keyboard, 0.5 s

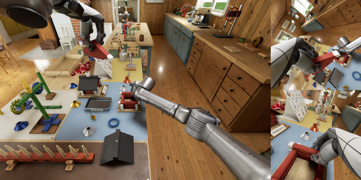R -21 576 704, -39 91 11, 4 -11 99, 13, tips 16 35 134, 27 64 136, 7 64 135, -11 47 60. L -143 141 435, -15 96 25, -49 15 -86, 13, tips 16 -35 134, 25 -63 135, 7 -64 136, -11 -46 60. Base. Head 0 38. Camera 644, 0 62 79, 100 0 0

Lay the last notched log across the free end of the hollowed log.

R> d1 f2 x12 L> x12 thumb -1 0 1
